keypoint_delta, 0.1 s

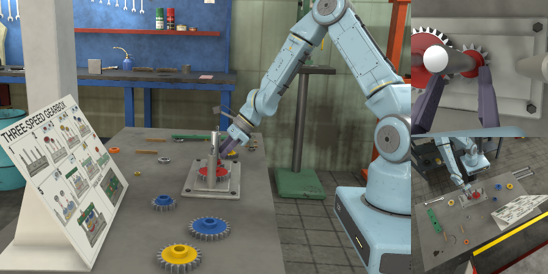R 58 369 1209, -63 77 -10, -15 0 99, 43. Base. Camera 448, 1 26 96, 100 -2 0

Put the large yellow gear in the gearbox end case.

R522483477504500494499500493 B500500500
